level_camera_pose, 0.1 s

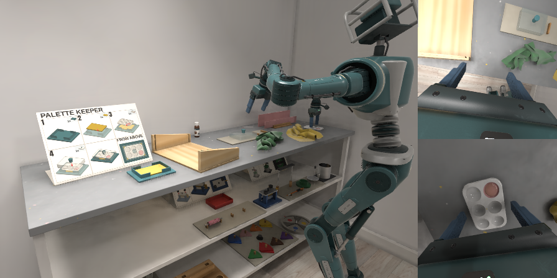R 759 412 1848, 2 100 -1, -66 1 -75, 100. L 225 202 1238, -25 91 34, 81 0 58, 90. Base. Camera 447, 0 27 96, 100 0 0
R690603712502600499434501425100 L556551559475591534581500558090 B500500500

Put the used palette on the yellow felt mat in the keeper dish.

R689607712502600499434501425100
